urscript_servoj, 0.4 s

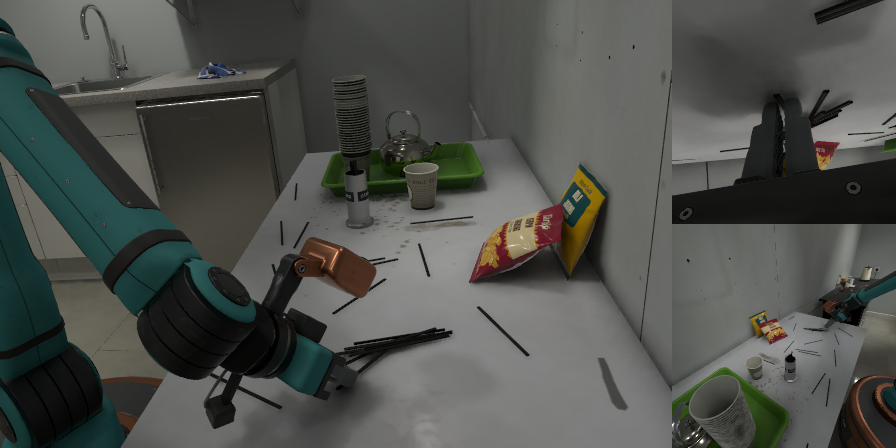R joints 11 -2 131 56 57 -115, 586 52 16, 26 66 -71, -93 37 0, 4. Camera 857 -414 431, -44 81 -38, 89 44 -11
servoj([0.1994, -0.0416, 2.2948, 0.9774, 0.9968, -2.0027])
rq_move(245)

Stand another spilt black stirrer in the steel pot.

servoj([0.1722, -0.0767, 2.2930, 0.9154, 0.9489, -1.8888])
rq_move(240)
